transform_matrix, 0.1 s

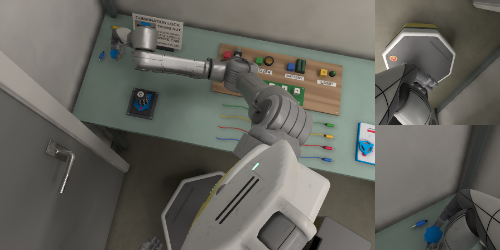R 710 -338 871, 25 40 -88, 82 -58 -3, 17, tips 14 26 134, 17 68 136, 7 49 67, -11 46 60. L 216 181 728, -13 -99 2, 16 0 99, 104, tips 9 10 133, 25 -112 135, 6 -113 135, -11 -113 131. Base. Camera 162 35 1920, 14 -25 -96, -85 -52 1
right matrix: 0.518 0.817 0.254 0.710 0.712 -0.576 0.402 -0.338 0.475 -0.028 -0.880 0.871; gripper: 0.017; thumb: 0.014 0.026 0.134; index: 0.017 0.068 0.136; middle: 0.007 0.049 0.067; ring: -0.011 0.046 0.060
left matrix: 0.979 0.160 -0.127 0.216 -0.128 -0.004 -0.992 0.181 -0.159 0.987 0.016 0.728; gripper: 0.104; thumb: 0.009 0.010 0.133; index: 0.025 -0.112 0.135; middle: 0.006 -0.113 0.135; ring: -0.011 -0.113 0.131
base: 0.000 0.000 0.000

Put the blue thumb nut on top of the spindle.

right matrix: 0.326 0.935 0.139 0.675 0.816 -0.353 0.459 -0.320 0.478 -0.036 -0.877 0.881; gripper: 0.001; thumb: 0.015 0.043 0.130; index: 0.019 0.051 0.130
left matrix: 0.979 0.160 -0.127 0.216 -0.128 -0.006 -0.992 0.181 -0.159 0.987 0.015 0.728; middle: 0.007 -0.113 0.135
